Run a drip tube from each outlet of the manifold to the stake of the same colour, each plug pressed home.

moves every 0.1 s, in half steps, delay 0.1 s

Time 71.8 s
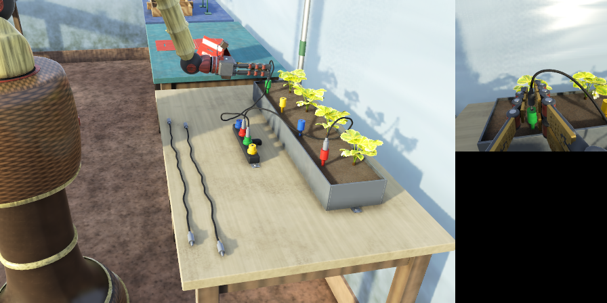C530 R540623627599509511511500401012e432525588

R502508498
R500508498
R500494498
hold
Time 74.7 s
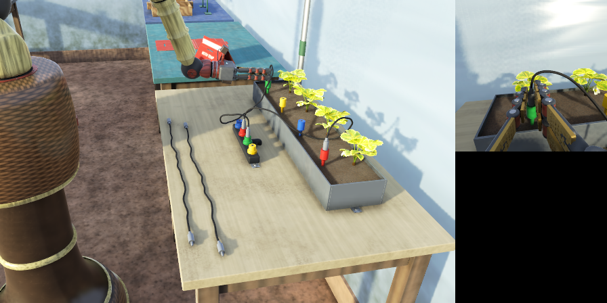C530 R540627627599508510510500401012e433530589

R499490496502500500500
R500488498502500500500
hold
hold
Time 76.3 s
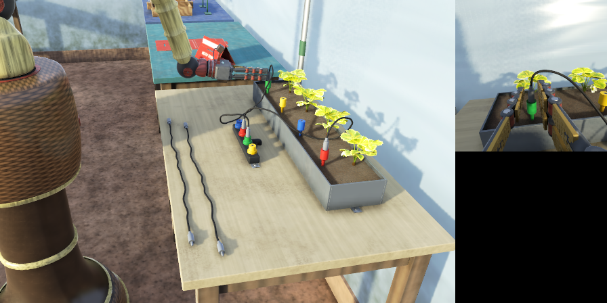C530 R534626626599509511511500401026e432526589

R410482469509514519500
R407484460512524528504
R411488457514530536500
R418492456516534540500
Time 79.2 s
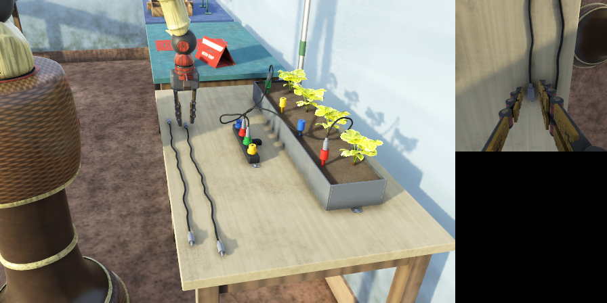C530 R469654581498600509403500477030e435489559

R498518498500502500500
R498516498500502500500
R498510498
R498508498500500500476
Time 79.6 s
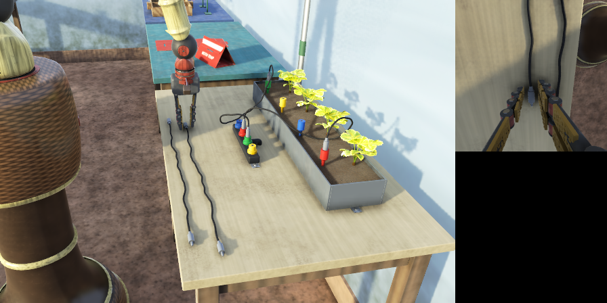C530 R469658581498600509402500478024e436492560

R498504498
hold
hold
hold
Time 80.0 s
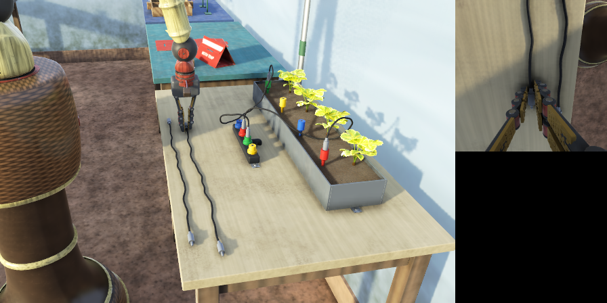C530 R469660581498600508402500478013e437493560

R498498498
hold
hold
R498484498
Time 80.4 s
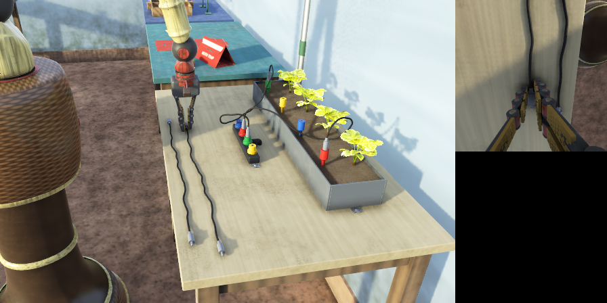C530 R469660581498600509402500478012e437493560

R500470498500502500500
R504456497502516500500
R505450495506532501500
R507450491511546504500
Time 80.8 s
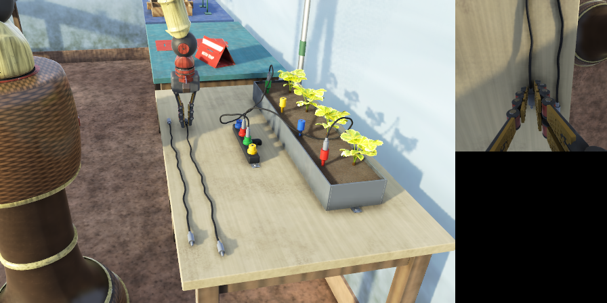C530 R469653580499600510401500487012e433486557

R509456491513556506500
R511462490513560506500
R511468490513558506500
R511472490513558506500
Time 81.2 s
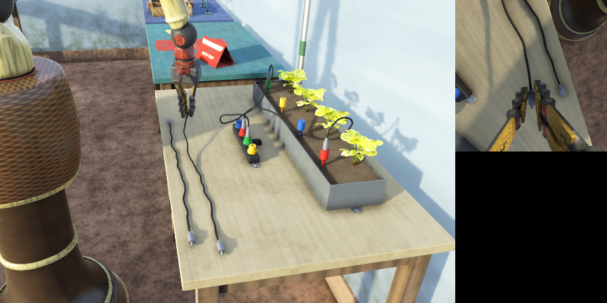C530 R471645579501598518403496523012e431482552

R513474490515560508500
R513476490515560508500
R513478490518558509500
R511480492518558509500
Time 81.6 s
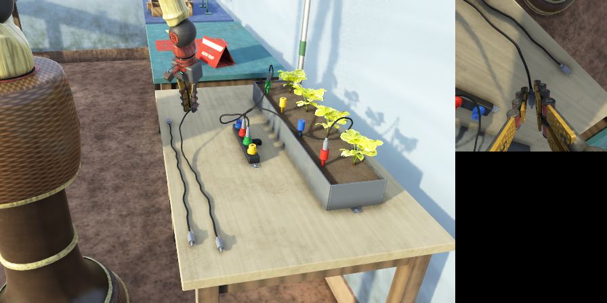C530 R474640577505596528423487562012e430478546

R513482490518558509500
R513482492520556509500
R513484492522556511500
R515486492522556511500
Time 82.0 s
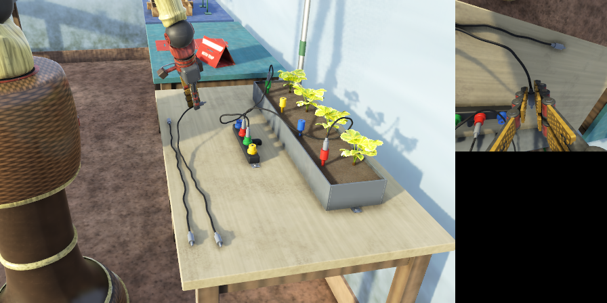C530 R478636575512592537458471586012e428477540

R515486492524556513500
R515486492524554513500
R513488492526554512500
R515490494528554512500
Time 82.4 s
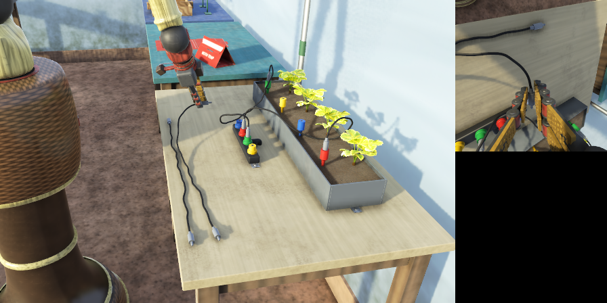C530 R482634573521586546499453588012e427478535

R515490494530552512500
R515490494532550511500
R515492494534550511500
R517494493534550513500
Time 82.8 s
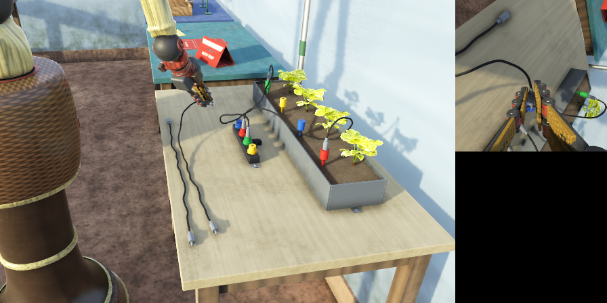C530 R486632572534577554537437568012e428481530

R517494495536548513500
R517494495538546512500
R517494495540544512500
R517494495544542511500
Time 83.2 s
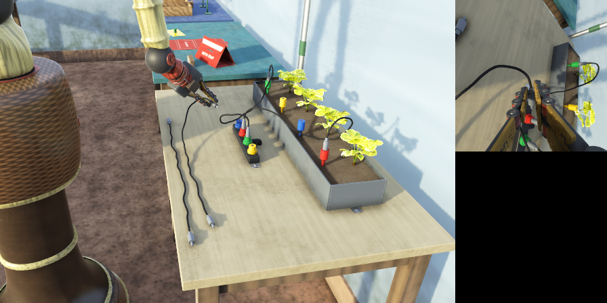C530 R491632570549564560565428525012e432487526

R519496495544542511500
R520496497546540511500
R518498499548538511500
R520500499548536509500
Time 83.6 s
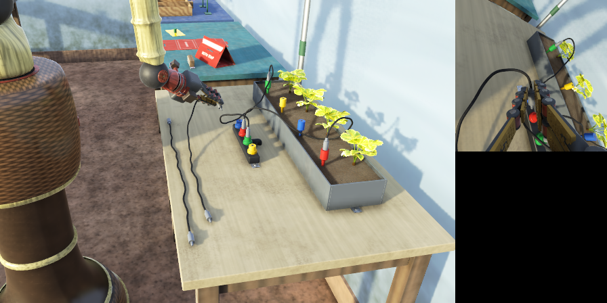C530 R496631569562548562572434479012e437497525

R522500499550534509500
R522502501552530510500
R525502502554528510500
R527506504554526512500
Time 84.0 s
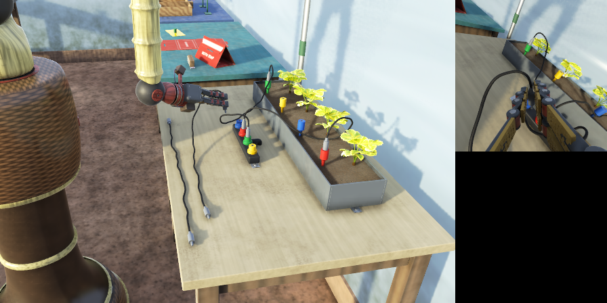C530 R501632569574530561567456440012e442510526

R527508504554524510500
R527508506550520509500
R526510508542514508500
R524510511527510506500
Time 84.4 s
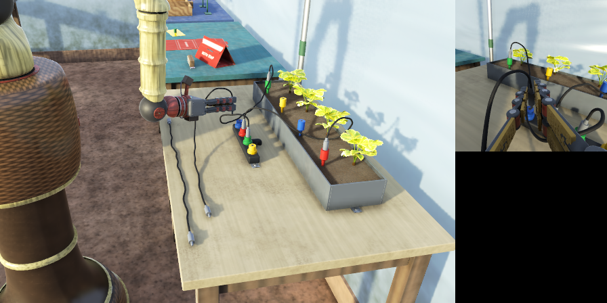C530 R508635570581513557558490419012e446523530

R520510511516506502500
R516508510
R509506509
Re535502507
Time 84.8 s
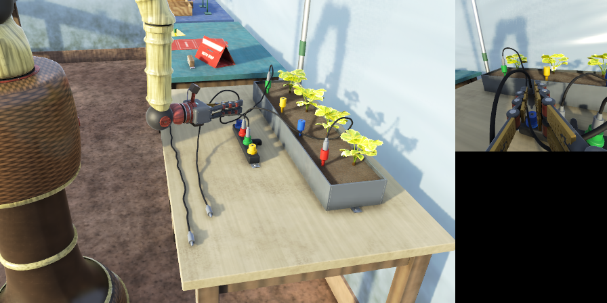C530 R512637572583508555556500417012e448528532

R498498500
hold
Re535500503
Re535500503
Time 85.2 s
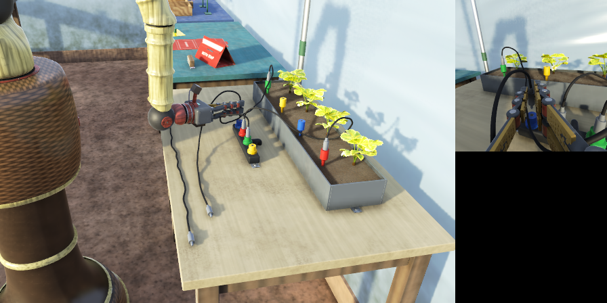C530 R513638572583508555556500417012e448528532

Re535500503
R496496503
hold
R496496503
hold
Re533500503
Re533500503
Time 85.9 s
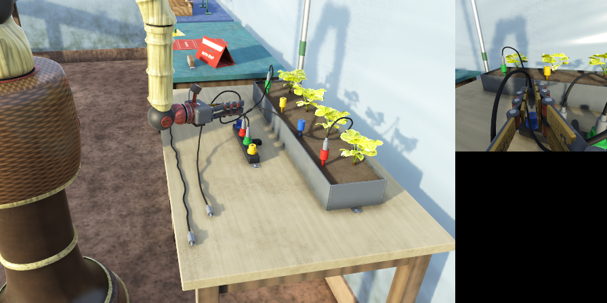C530 R513638573583508555556500417012e448528533

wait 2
R496500501
R496504499
R494506499
R494506499
R496506499
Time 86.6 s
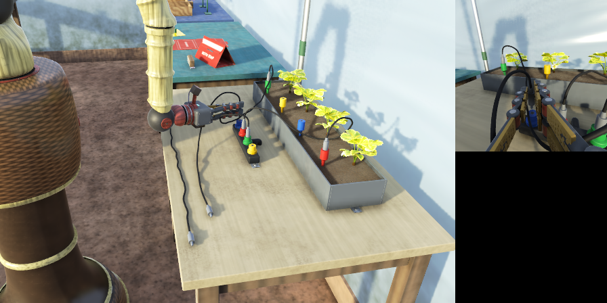C530 R513639573583508555556500417012e448530533

R498506498
R500506502
R503506504
R500506502
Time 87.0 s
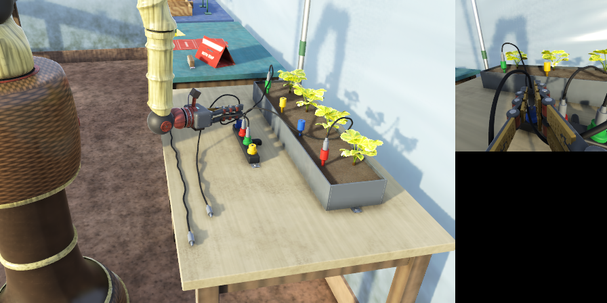C530 R513641573583508555556500417012e448532533

R498508500
R498494500
hold
hold
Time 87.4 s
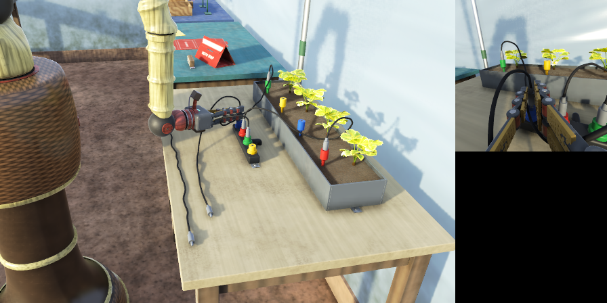C530 R513643573583508555556500417012e449533533

hold
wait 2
R496500501500500502500
R496504501
R494508501
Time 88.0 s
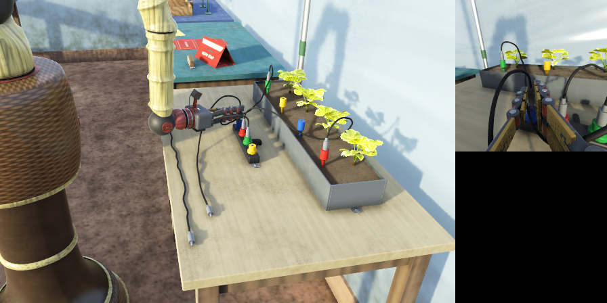C530 R513642573583509555556500417012e448533533

R494510501498500502500
hold
hold
hold
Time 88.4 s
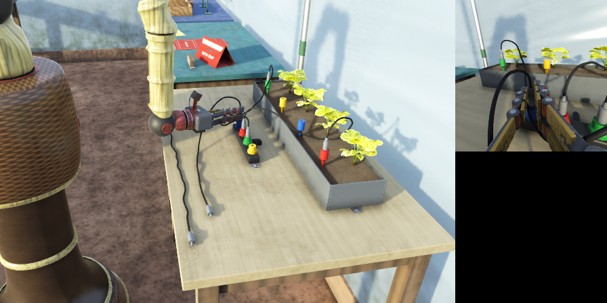C530 R513643573583509555555500417012e449534533

R494510501
R492516499499498504500
R490520500497498507500
R490526500
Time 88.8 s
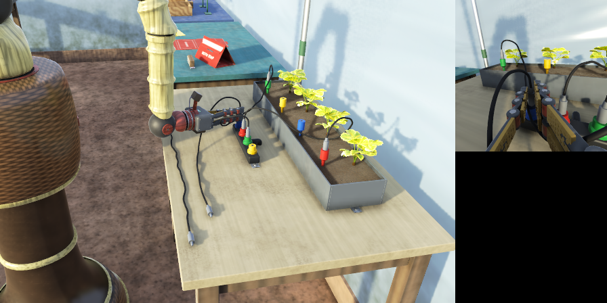C530 R513644573582508556556500417012e449534532

R488528500495502509500
R488526500
hold
hold
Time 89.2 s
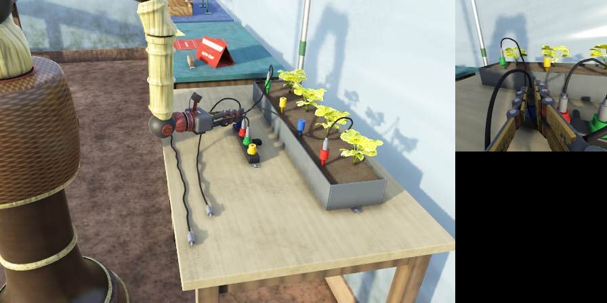C530 R513645573583509555556500417012e449536533

R488526500
R488528500
R490520500497500507500
R494508501499500504500
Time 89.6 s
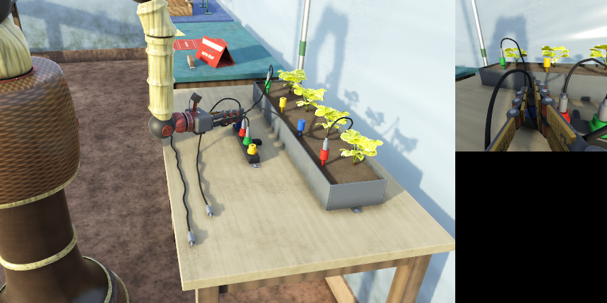C530 R513645573583508555556499417012e449536533

R496498501500500502500
R498492500
R498490500502500500500
hold
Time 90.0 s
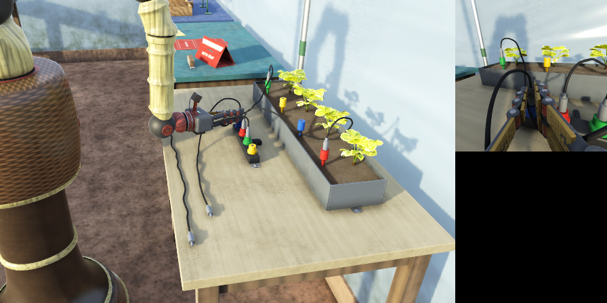C530 R513645573583509555556500417012e449535533

hold
R498492500500500498510
R496496501500500500514
hold
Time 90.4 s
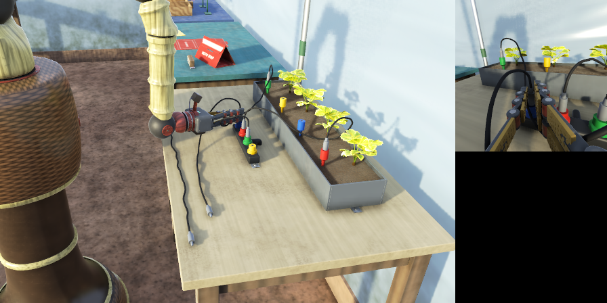C530 R513645573583509555556500417012e449535533

hold
hold
hold
hold
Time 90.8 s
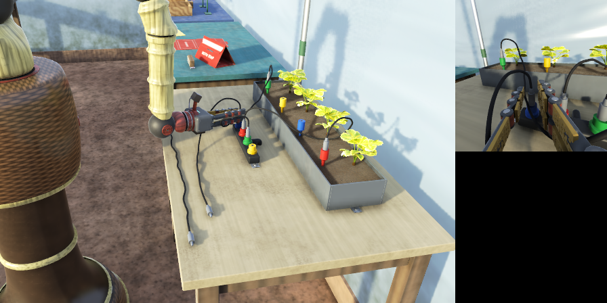C530 R513645573583509555556500417026e449535533

R496498499
R484494488
R468488477
R453480459496502501500
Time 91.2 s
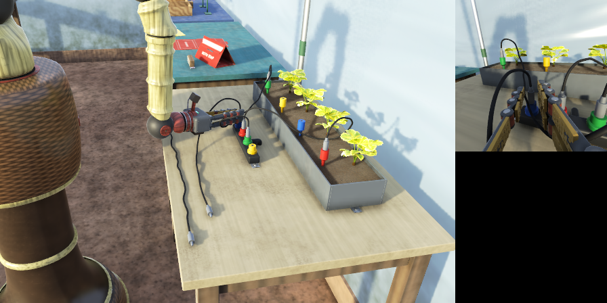C530 R511645571583509555555500417026e449535532

R443476442490502502500
R442474424479494505500
R444474413467486511504
R452472410462480514500
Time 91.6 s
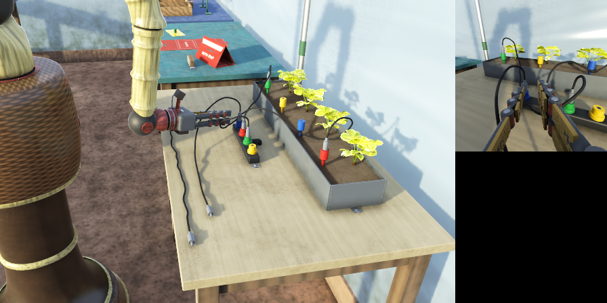C530 R500640557581518555557492418026e446526520

R460474411458476518500
R469478414457474521500
R473480413457474521500
R475482413457472523500
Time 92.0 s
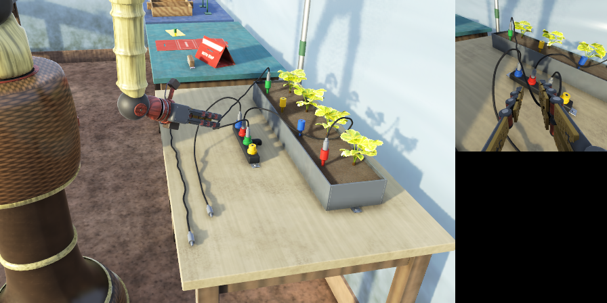C530 R492636537567546558572478434030e436503501

R478482408457472525500
R481486400458472527500
R477490388456474527500
R474494368451478526500
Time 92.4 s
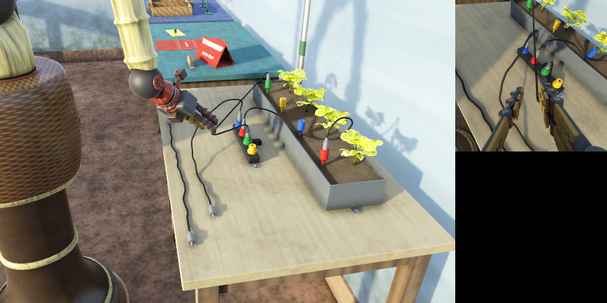C530 R491632523542572555590474465031e427484493

R493494491502502500500 B500500500
R488496500510512497500 B500500499
hold
hold
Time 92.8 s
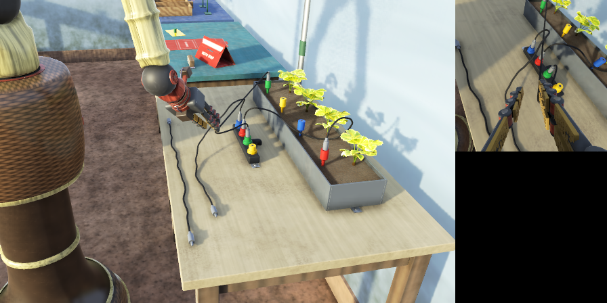C530 R491632521540569560591473470030e428486491

hold
hold
hold
R507502505
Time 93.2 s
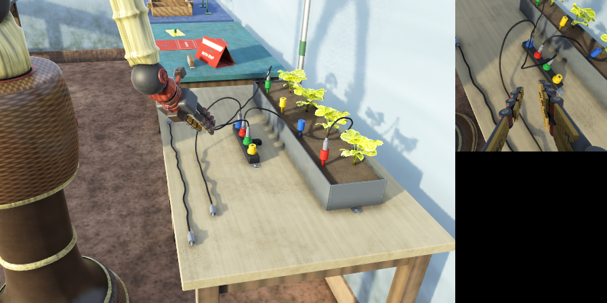C530 R490631521541573555591473467030e427484494

hold
hold
hold
hold
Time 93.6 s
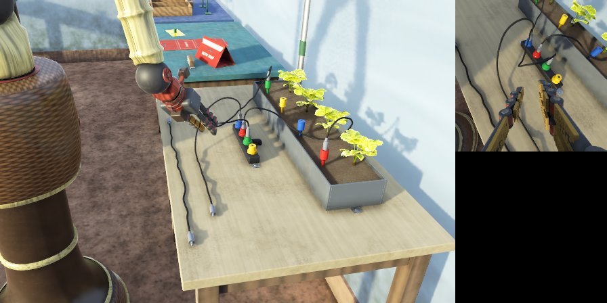C530 R490631520541573555591474467030e427483494

hold
hold
hold
hold
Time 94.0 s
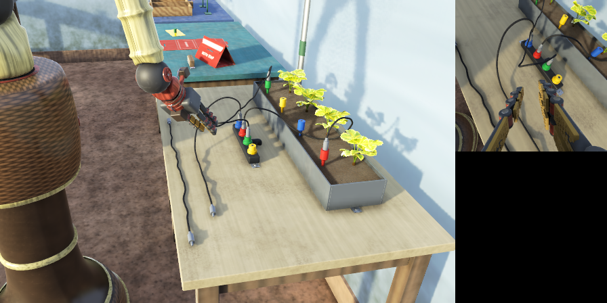C530 R490631520541573555591474467030e427483494

hold
R494488485499496504500
R493478469495494509500
R490470447490490514500
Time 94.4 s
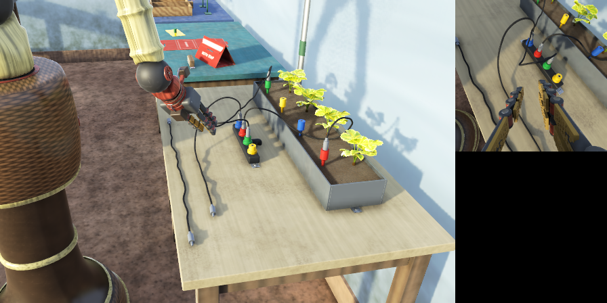C530 R490629517537575555592476470030e426481493

R485466427487486518500
R484468405483480523500
R483474391478478526500
R482484383474480526500
